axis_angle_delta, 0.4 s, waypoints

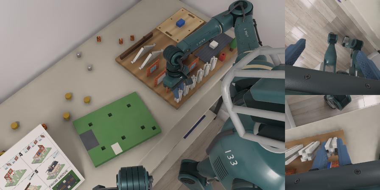R 267 -319 72, -22 15 -97, 56 83 0, 19. L 350 187 261, 0 0 -100, 0 -100 0, 110. Base. Camera 295 368 1114, 10 -53 -84, -98 -18 0

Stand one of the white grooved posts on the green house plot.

right position: 1.4 0.7 3.1; rotation: -0.90 -0.24 -0.37 0.1; gripper: 0.0
left position: 0.0 0.0 0.0
base: 0.0 0.0 0.0
